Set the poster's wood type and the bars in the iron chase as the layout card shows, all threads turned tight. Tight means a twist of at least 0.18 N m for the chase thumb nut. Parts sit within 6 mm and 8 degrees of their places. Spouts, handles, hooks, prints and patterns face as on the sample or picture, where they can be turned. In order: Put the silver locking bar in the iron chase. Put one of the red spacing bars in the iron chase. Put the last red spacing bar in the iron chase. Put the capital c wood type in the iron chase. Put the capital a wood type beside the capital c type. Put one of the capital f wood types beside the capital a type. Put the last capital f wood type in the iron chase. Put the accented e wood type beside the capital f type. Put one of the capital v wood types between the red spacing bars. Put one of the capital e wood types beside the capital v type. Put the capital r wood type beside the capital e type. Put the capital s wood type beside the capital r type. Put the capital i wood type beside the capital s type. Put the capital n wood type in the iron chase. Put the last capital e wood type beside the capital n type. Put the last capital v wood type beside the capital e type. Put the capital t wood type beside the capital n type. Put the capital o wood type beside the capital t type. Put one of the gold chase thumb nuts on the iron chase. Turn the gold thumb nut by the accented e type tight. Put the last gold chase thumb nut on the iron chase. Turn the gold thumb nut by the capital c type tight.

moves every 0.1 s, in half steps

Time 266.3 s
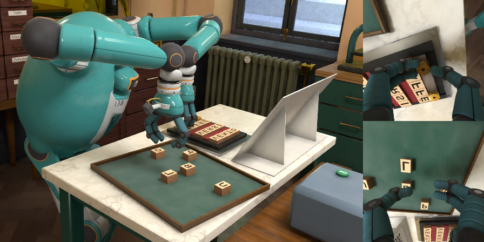C521 R496614500500600500422500562038t500472629i512526631m488526631e427544474 L506627574500600500450500586020t500521629i512486631m488482631e528553645

Lt500484492i500510494m500512494
Lt500481488i500515490m500516491
L500500500499502498500t500484491i500514492m500514493
L500500500500508500500t500486493i500513493m500513494
L500500500500514500500t500484491i500514492m500515493
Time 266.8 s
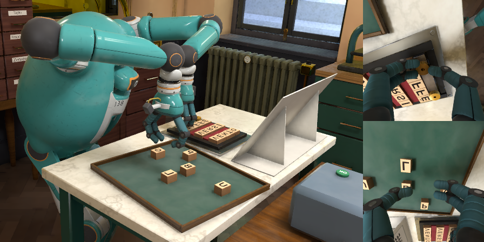C521 R496614500500600500422500562038t500472629i512526631m488526631e427544474 L506627574500600500452500588016t500517629i512485631m488483630e527553645

L500500500500518500500t500483489i500516490m500516491
L500502500500520500500t500482489m500517491
L500502500500520500500
L500502500500520500500
L500502500500516500500t500483489m500516491
